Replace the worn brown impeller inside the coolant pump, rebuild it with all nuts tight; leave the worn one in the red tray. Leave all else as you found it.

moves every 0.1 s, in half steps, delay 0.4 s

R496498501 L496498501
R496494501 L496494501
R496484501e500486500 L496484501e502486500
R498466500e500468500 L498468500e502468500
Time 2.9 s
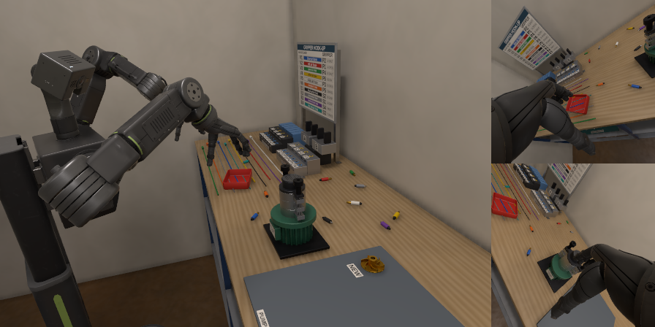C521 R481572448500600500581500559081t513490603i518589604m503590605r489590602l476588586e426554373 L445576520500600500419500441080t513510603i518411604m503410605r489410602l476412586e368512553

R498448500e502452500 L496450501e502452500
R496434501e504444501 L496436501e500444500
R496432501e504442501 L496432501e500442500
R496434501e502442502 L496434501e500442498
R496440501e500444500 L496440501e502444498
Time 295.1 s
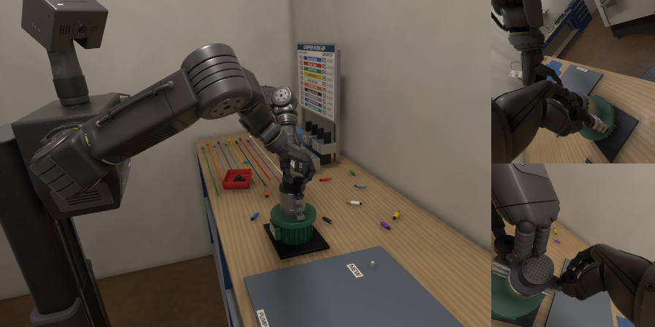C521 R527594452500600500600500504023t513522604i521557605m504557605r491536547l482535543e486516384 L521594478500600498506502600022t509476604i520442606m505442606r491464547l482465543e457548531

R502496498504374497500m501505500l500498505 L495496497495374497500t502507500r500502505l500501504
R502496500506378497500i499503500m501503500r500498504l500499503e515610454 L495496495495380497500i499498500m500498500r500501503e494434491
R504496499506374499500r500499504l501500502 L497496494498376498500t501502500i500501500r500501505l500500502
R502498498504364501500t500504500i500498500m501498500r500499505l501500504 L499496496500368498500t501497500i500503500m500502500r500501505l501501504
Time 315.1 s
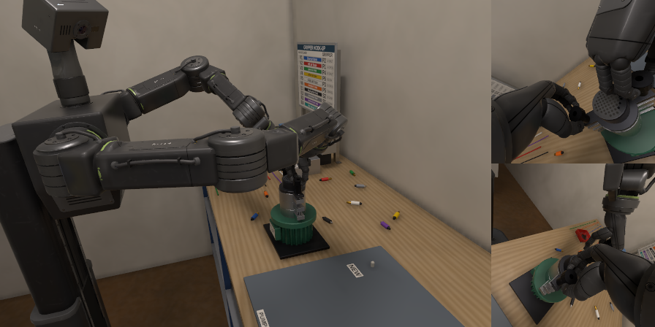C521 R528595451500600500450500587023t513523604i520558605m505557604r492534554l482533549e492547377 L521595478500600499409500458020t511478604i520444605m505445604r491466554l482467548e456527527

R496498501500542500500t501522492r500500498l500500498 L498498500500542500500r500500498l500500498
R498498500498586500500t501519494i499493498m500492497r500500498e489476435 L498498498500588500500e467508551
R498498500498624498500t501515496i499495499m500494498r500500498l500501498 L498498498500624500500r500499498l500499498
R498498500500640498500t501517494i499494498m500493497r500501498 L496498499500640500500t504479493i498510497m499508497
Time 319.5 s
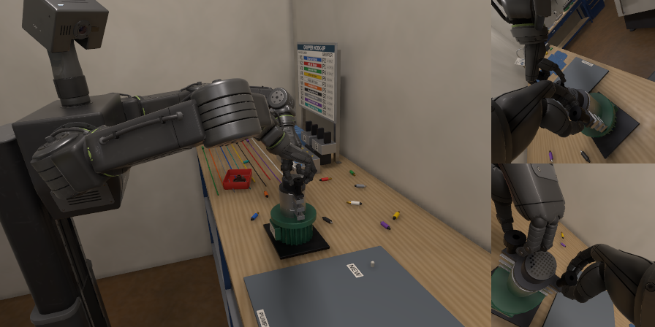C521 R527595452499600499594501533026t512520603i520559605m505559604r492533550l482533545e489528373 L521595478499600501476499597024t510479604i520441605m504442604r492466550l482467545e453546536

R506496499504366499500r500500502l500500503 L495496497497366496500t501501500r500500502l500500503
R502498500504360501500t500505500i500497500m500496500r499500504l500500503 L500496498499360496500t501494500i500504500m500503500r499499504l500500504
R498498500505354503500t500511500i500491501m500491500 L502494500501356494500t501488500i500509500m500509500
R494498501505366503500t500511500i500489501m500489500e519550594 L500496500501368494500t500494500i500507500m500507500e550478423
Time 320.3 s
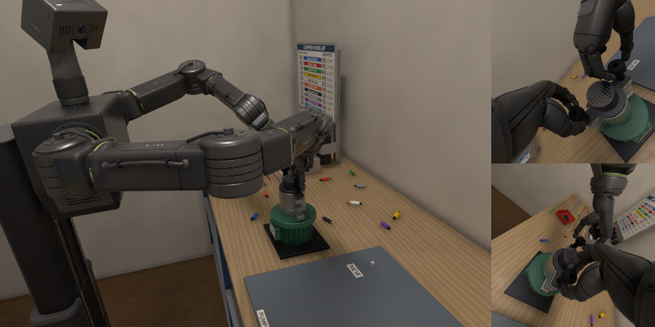C521 R528595451501600498469502595023t513523604i520559606m505557606r491533556l482533550e491547372 L521595478498600499403498478024t512479605i520442605m505442605r491466555l482468550e454529532

R496498501500626500500t503521493i499489498m500490497l501500498 L498496498500628500500t504478493i499510498m499507498l501500498
R496496501502636500500r500500498e481424445 L498496498498638498500r500500498
R496496501504634499500t504521493i498489497r500500498l500500498 L498496498497634496500i499511497m500508498r500500498l500500498
R494498499504630499500t504522492i498490497r500500498l500500498 L500496498497630496500t504480493m500509497r500500498l500500498
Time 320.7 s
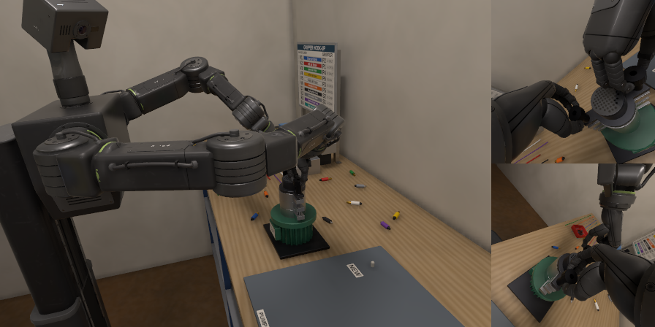C521 R528595451501600499473501596020t512524603i520558605m505556604r491533553l483533548e491546371 L521595478499600500402499482020t510477604i520444604m505445603r492466553l483467548e454527531

R494498499504632499500r500500498l500500498 L500496498497632496500
R496498501504636499500e500448553 L500496498498638498500r500500498l500499498
R498496500504642497500r500501498l500501498 L497496496496644499500
R498496500502644498500e507470598 L497496496496644499500e561558427
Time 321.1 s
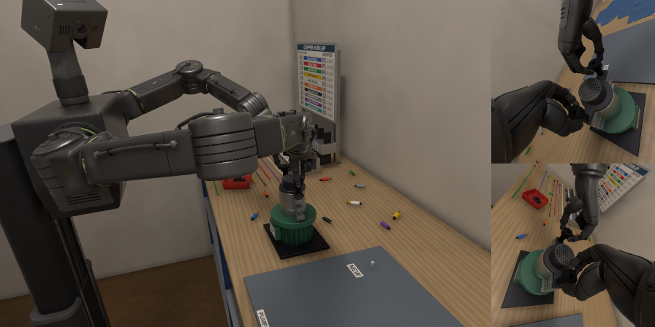C521 R528595451500600498547502588020t512523604i520556605m505555605r492533551l482533546e488533364 L521595478499600501416498554019t511475604i520443605m505444604r492466551l483467546e448532540

R498496500501612496500 L495496495494612499500i498512496r500499499l500499499
R498496500499566496500 L495496495496566499500
Rr500501499l500501499
Lr499499499
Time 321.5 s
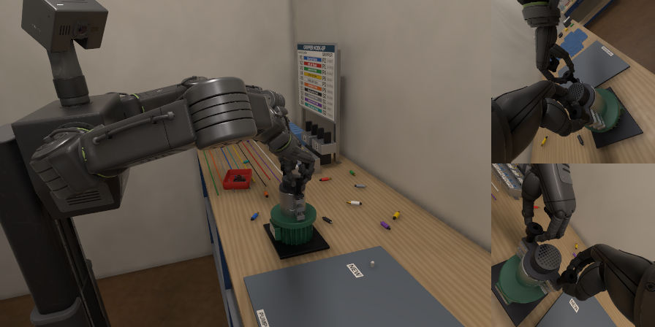C521 R527595451499600500592501540020t512524604i520557605m505555605r492534549l482533544e488526370 L522595478499600502469498595019t512476604i520443605m504445604r492466549l482466544e451543538

hold
hold
R498498500500498500500t503514496i499495499m500495498 L493496497502498500500t501487496i499507498m500504498
R498498500500488500500t501502500i500499500m500499500e500498498 L494496499502490500500t500498500i500501500m500501500
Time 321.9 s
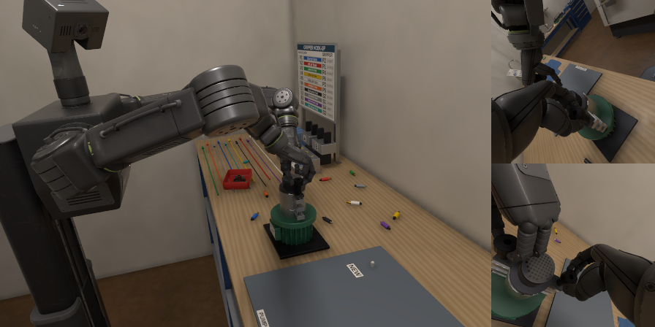C521 R527595451500600500600500503020t511523604i520556605m505555605r492535548l482534543e489524380 L522595478500600499507501600019t512476604i519443605m504445604r492465548l482465543e458547530

R498498500500454500500t500499500i500501500m500501500 L496496499502460500500t500501500i500499500m500499500
R498498500498414502500t500499500i500502500m500502500e498504470 L496498501502426500500i500498500m500498500e467476547
R498498498498382502500t500499500i500502500m500502500 L496498501502402500500t501501500i500497500m500498500
R498498498500370500500t500498500i500503500m500502500 L496498501500392500500t501501500i500497500m500497500
R499496496504370499500t500493500i500506500m500506500r500500501l500499502 L496498499498394498500t501507499i500494500m500493500r501501502l500500501e467432529
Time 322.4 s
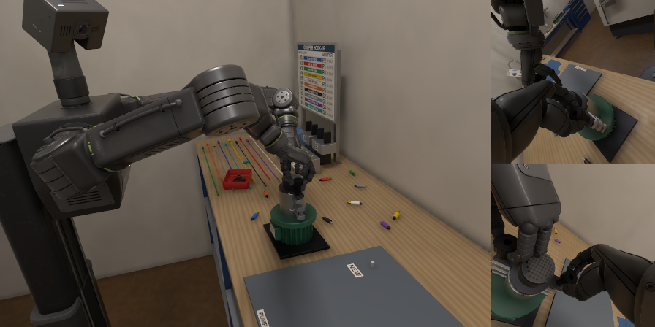C521 R527595451500600500600500506022t511522604i520557605m505556605r492535547l482535543e488523379 L521595478500600499504501600022t511479605i519443605m504445604r491465547l482465543e457547531

R500496498504374499500t501494500i500504500m500507500r500499503l500499503e507570454 L496496499498396498500t501506500i500494501r500501503l500501503
R502496500504374499500t501496500i500503500m500506500l501498503 L496496499498398498500i500497501m501496501l501502503
R502496500504370499500t501503500i500499500m500499500r500499507l501499506 L496498499500394498500t500498500i500501500m501500501r500501507l500501506
R500498498504366501500t501509500i500493500m500491500 L496498499500392498500t500492500i500507500m501506501
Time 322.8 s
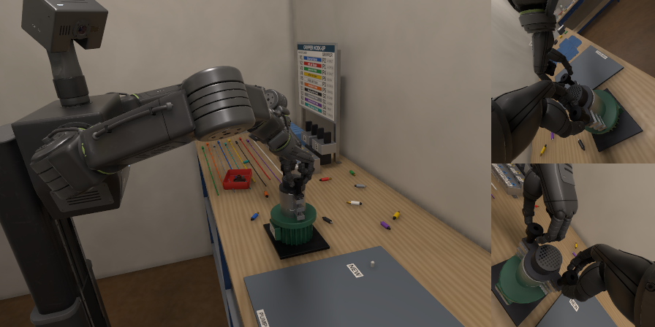C521 R527595452499600498577502564028t511519604i520560605m505559605r492535547l482535543e487525368 L521595478499600501453498588027t512480605i519440605m504442604r491465547l482465543e450539539

R498498498505364503500t500511500i500489500m500488500 L498498498500390498500t500489500i500512500m500511500r500500504l500500503
R494498501505394503500t500503500i500498500m500499500 L498496500499416496500t501495499i500503499m500502499
R494498501505440503500t501508498i499496499m500498498r500500499l500500499 L500496500500452498500t501488497i500506498m500505498r500500498l501500498
R494498501502508502500t502517494i499492497m500494496r500500497l500500498 L498496500500506498500t503479493i499508497m500508496
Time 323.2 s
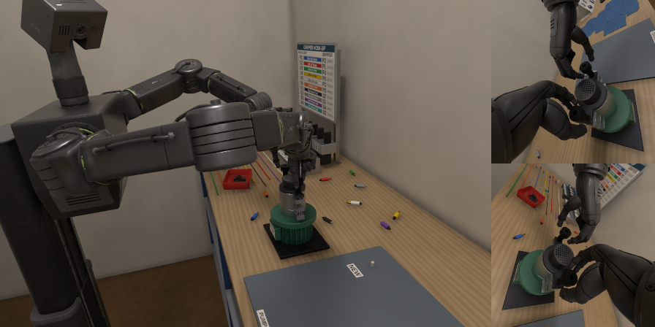C521 R527595451500600497526503596036t512515604i520563605m505565605r492534552l482533547e489536365 L521595478499600501416499554036t512485604i519436606m505436605r492466552l482467547e449528538

R496498499500568500500t502522492i499490497m500491496e490476457 L497496496500556500500t503476492i499510498m499510497r500500497e498508509
R496498501500610498500m499493497r500500497l501500498 L497498496500590500500t504476492l500500498e486528531
R496496501502628498500t503522492i498489497m499491497l501500498 L497496496500606500500i499510497r500500498
R494496501504632499500m499491498r500500498 L500496498498608498500i499511497r500500498l500500498
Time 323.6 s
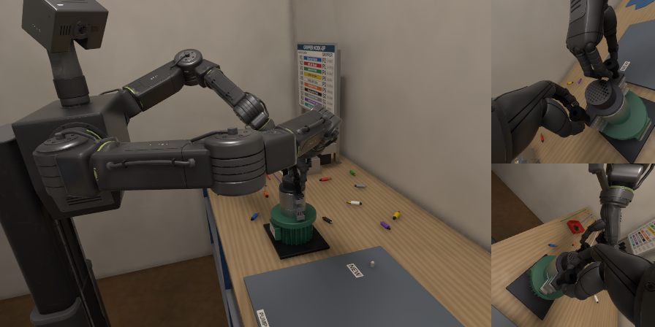C521 R528595451500600500465500594024t513522604i520558605m505558605r492534555l482533550e491547373 L521595478500600500400500508023t512479604i520443605m505443605r492466555l482467550e451522533

R496496501504628499500m500492498r500500498l500500498 L500498498498606498500t505478492m501510496r500500498l501500498
R496498501504628499500r500500498l500500498e492422530 L498498498496606499500
R496498501504630499500 L497498496498608498500r500500498l500499498
R498496500502634498500t504522492r500501498l500501498 L495498495498612498500
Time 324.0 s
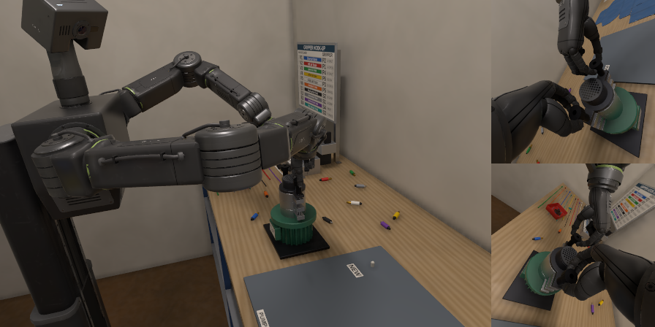C521 R528595451500600498512502599020t512524604i520557605m505556603r492534552l483533547e489540365 L521595478499600501411498545020t511476604i520443605m504444605r492467552l482467547e449525536

R498496500502636498500e509478588 L495498495498614498500e551554439
R500496500499612496500t502511497i499495499m500496499l500500499 L493498495498594500500t501488497i499506499m500505499
R500496500499570496500t499500500i500500501m500499500r500499501l500499501 Lt500499500i501500500m500501500r500500501l500501501
R500496500499508496500t500499500i500501500m500501500 L493498497500504500500t500501500i500499500m500499500
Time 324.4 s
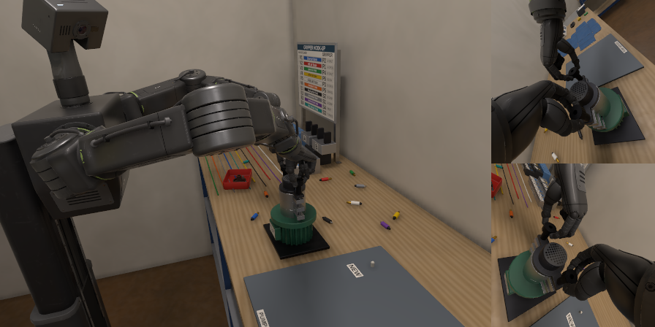C521 R527595451499600499575502566020t511524604i520557605m505556604r492533550l483533545e487527367 L522595478499600501451499587019t513476604i520443605m505445604r492467550l483467545e450539539

R498498500500444498500i500502500m500502500 L496498499500452500500t500501500i500498500m500498500
R496498499498400500500t501500500i500503500m500503500e493514434 L496498499502416500500t500501500i500497500m500498500e465470550
R495500497500374500500t501499500i500504500m500503500 L496498499500396500500t501501500i500497500m500497500
R497498496500368500500t501494500i500506500m500506500r500500502l500500501 L496498499500392500500t501507500i500494500m500493500r500500502l501500501
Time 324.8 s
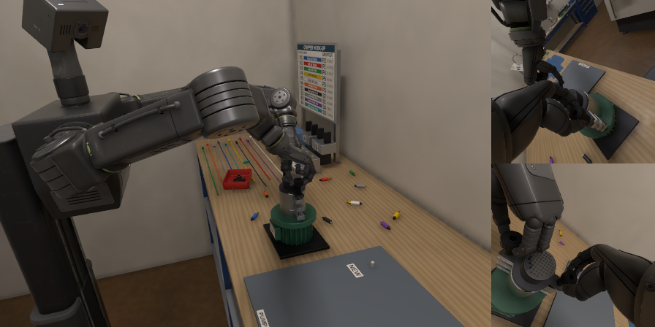C521 R527595451499600501600501508022t510522604i519556605m505556604r492534548l482533544e489524379 L522595478500600500503500600021t513478605i520443605m505444605r492467549l482466544e457546531

R501498496502370500500i500504500m500506500l500500503 L496498501498394498500t500506500i499496500m500495500l500500503e472420516
R502496500504372499500t501496500m500504501r500500504 L496496501498396498500
R502496500504370499500m500501501 L496498501498394498500m500499500r500500502l500500503e495408474
R502496500504366501500t501506500i500496500m500496500r499501504l500500503 L496498499498390500500t500493500i500505500m500504500r500499504l500500503e506432466
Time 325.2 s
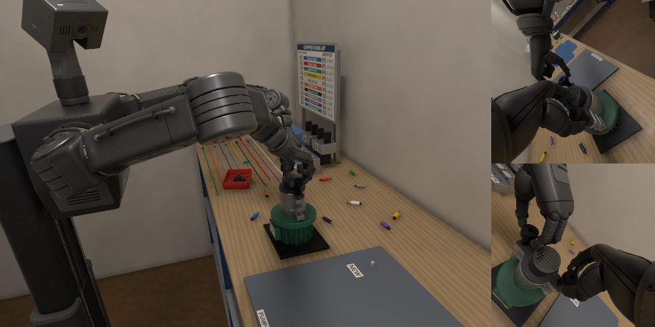C521 R527595452499600499588501548027t511520604i520560605m505559605r492533549l482533545e488525371 L521595478500600501468499595026t512480605i521440605m505442605r492467550l482467545e452542537

R500498500504362501500t501511500i500490500m500490500 L498498498498388498500t500491500i500511500m500510500
R496498503507378503500t501502500i500498500m500498500 L500496500500402498500t500497499i500503500m500502500
R494498503507420503500t501507498i500497499m500497499r500500499l500500499 L500496502499436496500t501490498i500504499m500504499r500500499l500500499
R494498501504480501500t501514496i499494498m500495498r500500497l501500498 L498496500500484498500t502482495i499507498m500507497r500500497l501500498
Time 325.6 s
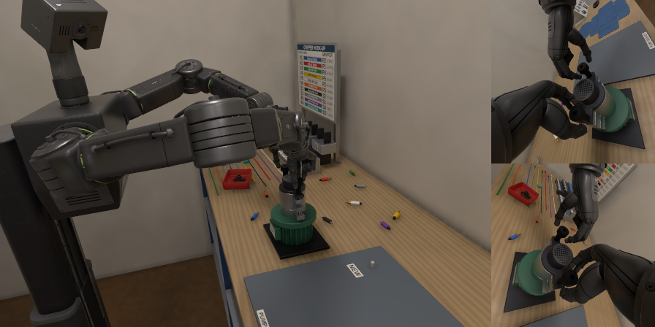C521 R527595451500600497534502594037t512515604i520563605m505565605r492533553l482533548e488534365 L521595478500600501420499560037t512485605i520436605m505436605r492467552l482467548e449528538

R494498499500546500500t502524492i499488497m500488496e492480469 L496496499500538498500t502475492i499511497m500511496
R496498499498594500500r500500498l501501498 L498496498500576500500m500508497r500500498l501500498
R496498501500620500500r500500498l501500498 L498496498500598500500t503477492i498512497m500509497r499500498l500500498
R496498501502626500500i499490497r500500498e480408471 L500496498500604498500r499500498l500500498
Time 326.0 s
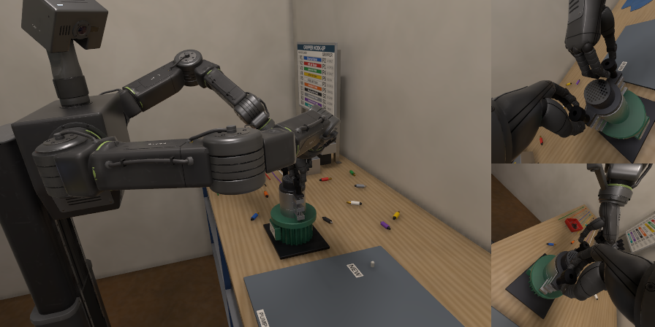C521 R528595451500600500467500594025t513521604i520559605m505559605r491534555l482533550e491546373 L521595478499600500400499509025t512479604i520442605m505442605r492466555l482467550e450522533

R496498501504624499500r500500498l500500498 L500496498500604498500m499511496r500500498l500500498
R496498501504622499500r500500498l500500498e489426518 L500498498498602498500r500500498
R496498501502624500500 L498498498498604498500
R498498500502630500500r500501498l500501498 L498498498498608498500i499512496m500509496r500500498l500499498
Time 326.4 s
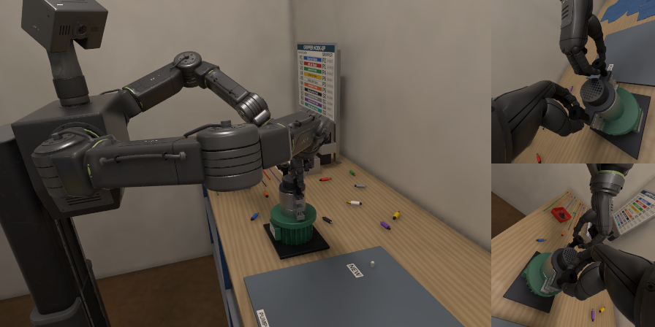C521 R528595451500600498504502600021t513523604i520557605m505557604r491534552l483533547e490541366 L521595478499600500408499539020t512476604i520443605m505444604r492466552l483467547e449524536

R498498500502636498500 L497498496498612498500e544562453
R500498500501632496500t504518494i498492498m500492497e508480592 L497496496498610498500t501481494i499510497m501507497l500500499
R500496500499596496500t502507498i499497499m500497499r500499500l500499501 L495496497498580498500t500493498i499504499m500503499r500500501l500501501
R500496500499548496500t500499500i500501500m500501500r500499501l500499501 L495496497498538498500t500501500i499499500m499500500
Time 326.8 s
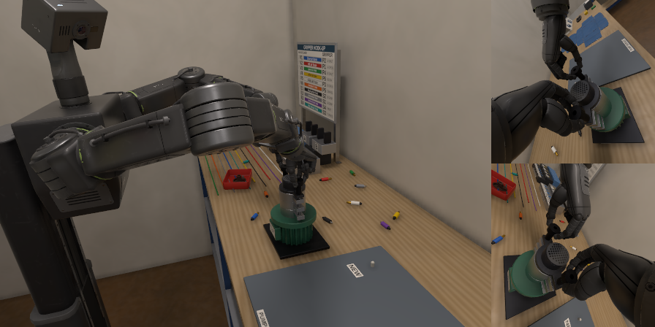C521 R527595451499600499573502568020t511524604i521556605m505557604r492534550l482533545e487526369 L521595478499600501450499587020t513476604i519443605m504445604r492466550l482467545e451540538

R498498498500482498500i500502500m500502500e498498492 L496498499500482500500i500498500m499499500
R498498498500426500500t501500500i500503500m500502500 L496498499502436500500t500501500i500498500m500498500
R497498496498388500500t501500500i500503500m500503500 L496498499502406500500t500501500i500498500m500497500e461464550
R497498496500370500500t500495499i500505500m500505500r500500501l500500501 L496498499500392500500t501505500i500495500m500495500r500500501l500500501
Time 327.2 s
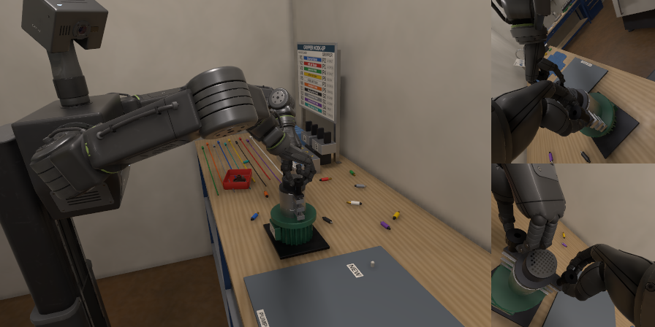C521 R527595451499600500600500509022t511522604i520556604m505557604r492534549l482533544e488523380 L521595478500600500502500600021t513477605i520443605m504444605r492466549l482467544e457546531

R499498496502370500500t500494500r500500503l500500502 L498498498498392498500t500507500i500495500m501494500r500500502l500500502e467426527
R502498498504374499500i500504501m500503501r500500503l500500503 L498498498498396498500l501500503
R502496500504376499500t501498501r500501503e512594469 L496498499498398498500t500503500i500499500r500500502l501500503
R502496500504370499500t501501500i499500500r500500503l501500503 L496496499498396500500t500498500i500501500r500500504l500500503e499422474
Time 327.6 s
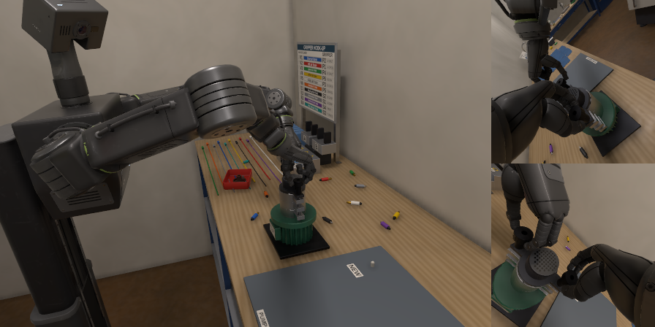C521 R527595452499600499589501546027t512520604i520559605m505560604r492534550l482533545e487524371 L521595478500600501469499595026t512479605i520440605m504442605r492466550l482467545e452541538

R500498498504366501500t501507500i499494500m500494500r500500503l501500503 L496496499498392500500t500491500i500506500m501506501l500500502
R498498500504362501500t500511500i500488500m500488500 L498498500500390498500t500488500i500512500m501511501
R494498503507388503500t500505499i500498500m500498499 L500498502499408496500t500498500i500502500m500501500
R494498503505430503500t501510498i499496499m500497498r500500498l500500498 L500496502499442496500t501493498i500504499m500503498r500500499l500500499
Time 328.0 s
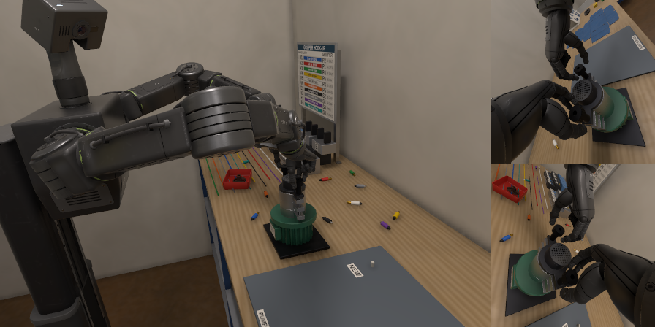C521 R527595451500600498537502593037t512515604i520564605m505564605r492534553l482533548e489536365 L521595478500600501421499562037t513485605i520436605m505436605r492466552l482467548e449526537

Rt502517494i498492497m500494496 L498496500t502483495i499507498m499506497r500500498l500500498
Rt502521493i499490497m500491497r500500497 Lt503475491i499511497m499510496r500500497l501500498
Rt502522492i499489497m500490497l501500498 Lt503477492l501500498
Rr500500498 Lt504476491i498512496m500508497r500500498l501500498
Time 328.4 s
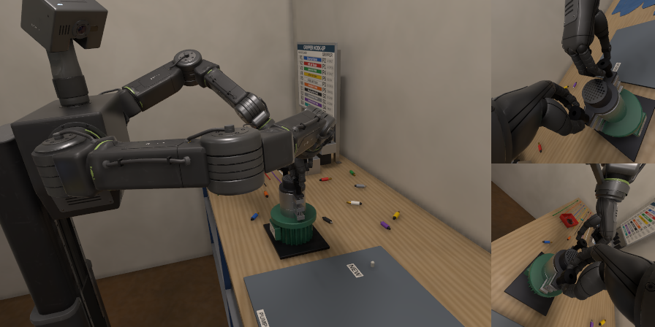C521 R528595451501600499474501596023t512522604i520558606m505557606r492534556l482533550e491545371 L521595478499600500401499515023t512478605i520442606m506442606r492466555l482467550e450522533

R496498501500510500500r500500498l501500498 L500496498500508500500r500500498l500500498
R496498499500548498500r500500498l500500498e493482467 L500498498500540500500r500500498l500500498e500506502
R496498499500590498500t501522492r500500498l500500498 L498498498500574502500r500500498l500500498e487518525
R496498499500620498500t501518494i499492498m499492497r500500498l500500498 L498498498500600500500
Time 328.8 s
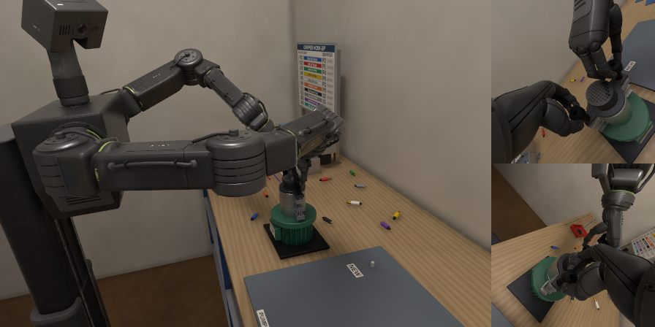C521 R528595451500600500461500592021t513524604i520557605m505556604r492534553l482533548e492547374 L521595478500600500400500503019t511477604i520444605m504445604r492466552l483467548e451522532

R496498501502632500500t502520493i499491498m499491497r500500498 L498498498500608498500r500499498l500499498
R496498501504632499500t503521492i499490497r500501498l500501499e481402487 L500496498498610498500
R496498501504628501500e490426510 L500496498498608498500
R496498501504630501500 L498496498498608498500
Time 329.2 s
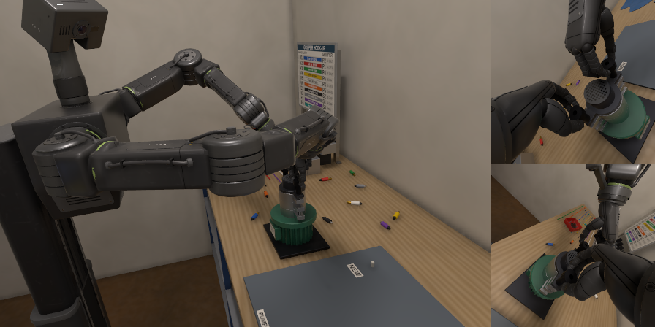C521 R528595451500600499481501598020t512524604i520557605m506556604r492533550l483533545e491545370 L521595478499600500402499520019t512476604i519443605m505445604r492467550l482467545e450522534

R498498500502634500500 L497498496498612498500t504478492i499513496m500509497r499499499l500499499
R498498500502638498500 L497498494498614498500
R498498500501634496500t502517494i498493498m500493497r500501499e510482592 L495498495498612500500t502482494i499511497m500507497
R498496500501598496500t501507498i499497499m500497499 L495498495498580500500t501493498i499504499m500502499r501500500
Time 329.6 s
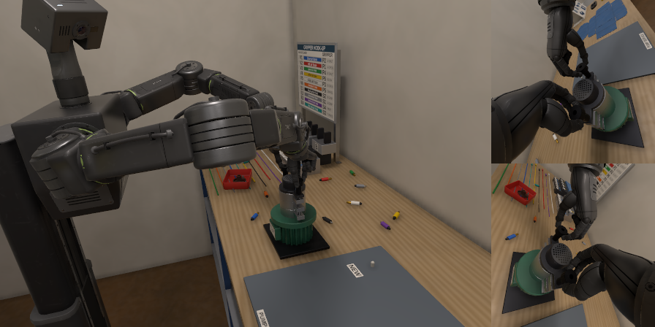C521 R527595451500600498552501586020t512524604i521556605m505556604r492534548l482534544e488531365 L521595478499600501431498572019t512476604i519443605m505445604r492466548l482466543e449533539

R500496500499550496500t501500500i500501500m500501500r500499500 L495496497498540500500t500501500i500499500m500499500r501501501l500501501
R498498498498482498500t501500500m500502500r500499501e502500520 L496496499500482500500i500498500m500498500e494490509
R498498498498424500500t501500500i500503500m500503500 L496498499502436500500t500501500i500498500m500498500
R496498499498386502500t501500500i500503500m500503500 L496498501502406500500t500501500i500497500m500497500
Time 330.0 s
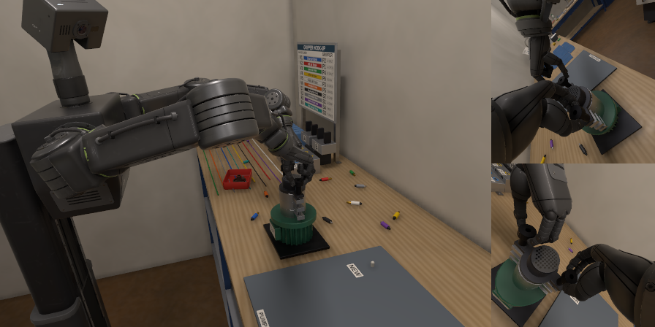C521 R527595451499600500596501528020t511524604i521556605m505556604r492535548l482534544e489527374 L522595478500600501486499599019t512476604i520443605m505445604r491465547l482465543e455545534

R497498496500370502500t501495500i500506500m500505500l500500501 L496498499500394500500t501505499i500495500m500495500r500500501e458442545
R499498496502368500500t501494500m500505500r500500502 L496498499500392498500t501507500i500495500m500493501r499500503l500500502
R502498498504372499500r499501504l500499504 L496498499498394498500i500497500r500501503l500501503
R504496499506372499500i499501501m500502501r500500504 L496498501498394498500t500503500m501498500r500500505l501502503
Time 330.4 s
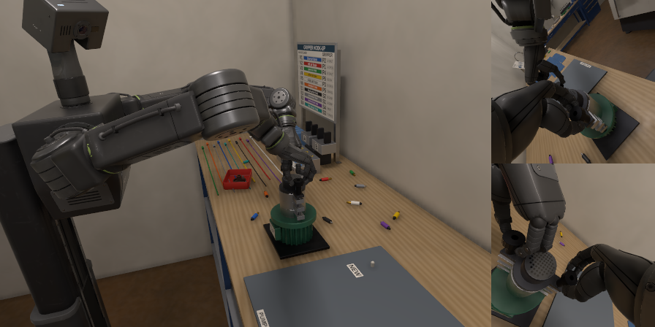C521 R527595452500600499595501530025t511521604i521558605m505558604r492534548l482534544e488525373 L521595478500600500484500599025t512479604i520441605m505443604r492466548l482466543e454543536

R502496500504370499500t500501501m501500501r500500505l500499505 L496498499498392498500t500498500i500501500m501501500r500500505l501501505e499424474
R500498500504364501500t500508500i499494500m501494500 L496496499500390498500t500492500i500506500m500507500
R498498500505364503500t500511500i500488500m500488500 L498498500500390498500t500488500i500511500m500511500
R494498503507394503500t501505499i500496499m500497499 L500496502500414498500t500498500i500501500m500501500
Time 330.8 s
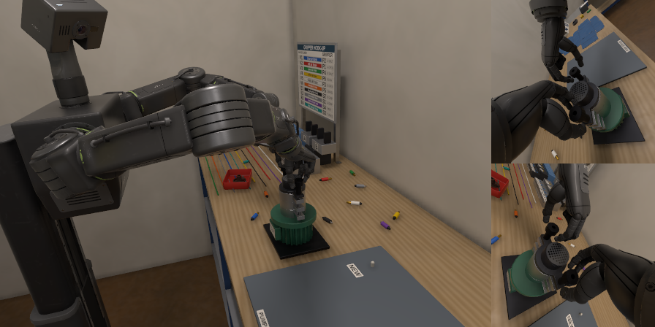C521 R527595451499600498551502586036t512515604i521563605m505563605r492534551l482533546e488532365 L521595478499600501430499572037t512485604i520436605m505436605r492467551l482467546e449530539

R494498501505440503500t501510497i499495498m500496498r500500498l500501498 L500496500500452498500t501494498i500502499m500501499r500500499l500499499
R494498499502508502500t502518494i498492497m500494496l501500498e499496496 L498496498500506498500t502485495i499505498m500505497r500500497l500500498e506500491
R496498499500568500500t502521493i499491498m500492497r500500498l501500498 L495498497500556500500t503478493i499510498m499509497e489512518
R496496499500608498500t502521493i499489497m499491497r500500498l501500498 L498498498500590500500i499508498r500500497l501500498
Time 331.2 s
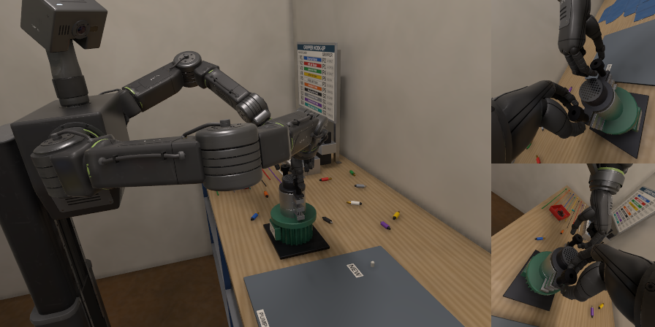C521 R528595451501600498489502599025t512521604i520559606m505558605r492534555l482533550e490543369 L521595478499600500404499526025t512479604i520441605m505442605r492466555l482468550e449523535

R496496501500628498500r500500498 L498496498500606498500t503479493i499510497m500508497l501500498
R494496501502630500500r500500498l500500498 L500496498497608496500i499512497m500510497r500500498
R494496501504626499500r500500498l500500498e487418505 L500498498497604496500r500500498l500500498
R494496501506624499500t503521492r499500498 L500498498498602498500r500500498
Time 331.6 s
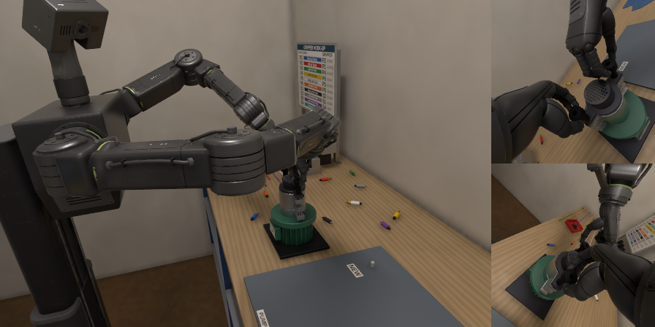C521 R528595451500600499477501597021t512524604i520557605m505556604r492534553l482533548e491545370 L521595478499600500401499517021t512477603i519443605m505444604r492466553l482467548e450522533

R496498501504626499500 L497498496500606498500
R498496500504632497500r500500498l500501498 L497498496498610498500t501479492m501508497r500499498l500499498
R498496500502636498500e509480586 L495498497498614498500e552554443
R500496500501618496500t503512497i499494499m500495499l500500499e507480588 L495498497498596500500t500488497i499506499m500504499r500500499l500500499
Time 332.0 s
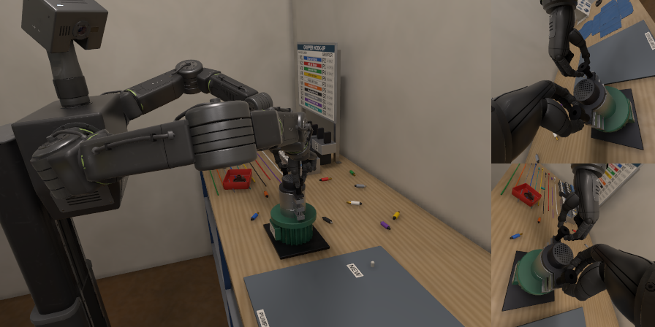C521 R527595451500600498547502588020t511524604i520556605m504555604r492534551l482533546e488531365 L521595478499600501427499569020t512476604i520443605m504445604r492466551l483467546e449532539

R500496500t501501500i500499500m500499500r500500501l500500501 Lt500499500i500501500m499501500r500501501l500501501
R500496500500516498500t502500500i500502500m500501500 L493498497500510500500t500501500i500499500m499500500
R498498500498450500500t503500500i500503500m500502500l500500501 L493498497502458500500t499501500i500499500m500498500
R496498499498404500500t503500500i500503500m500503500e494512438 L496498501502420500500t499501500i500498500m500497500
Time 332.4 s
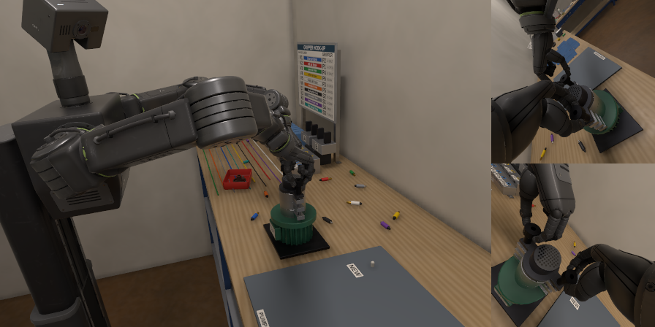C521 R527595451499600500593501536020t509524603i520556605m505556604r492534548l482534544e488526373 L522595478500600500479499598019t514476604i520443605m505445604r492466549l482466544e454544536

R496498499498376500500t503499500i500503500m500503500 L496498501500398500500t499502500i500497500m500497500
R498498498500370500500t503494500i500505500m500505500r500500502l501499502 L496498501500394498500t500506500i500495500m500494500r500500502l500500501e464438536
R500498498502372500500l501499503 L496496499498396498500m501494500r500500503l500500502
R502496500504376499500t502495501m501503501e509578464 L498496498498398498500t500504500l500500502
